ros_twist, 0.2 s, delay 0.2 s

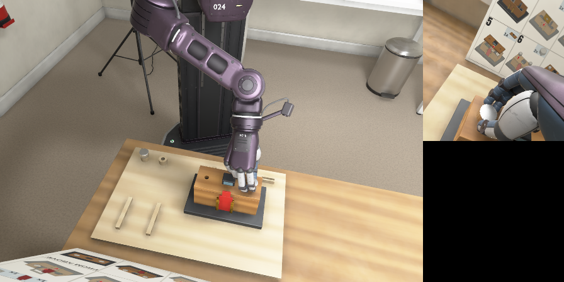R 676 -91 110, 13 20 -97, 83 -55 0, 18, tips 13 24 105, 20 55 105, 5 54 106, -8 33 49, -18 34 45. Camera 1034 -285 649, -66 18 -73, 23 97 4

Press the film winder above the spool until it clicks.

twist: {linear: {x: 0.002, y: -0.001, z: 0.047}, angular: {x: 0.00, y: 0.00, z: 0.00}}
gripper: {position: 0.003}
thumb: {thumb_x: 0.000, thumb_y: 0.000, thumb_z: 0.000}
index: {index_x: 0.000, index_y: 0.000, index_z: 0.000}
middle: {middle_x: 0.000, middle_y: 0.000, middle_z: 0.000}
ring: {ring_x: 0.000, ring_y: 0.000, ring_z: 0.000}
little: {little_x: 0.000, little_y: 0.000, little_z: 0.000}
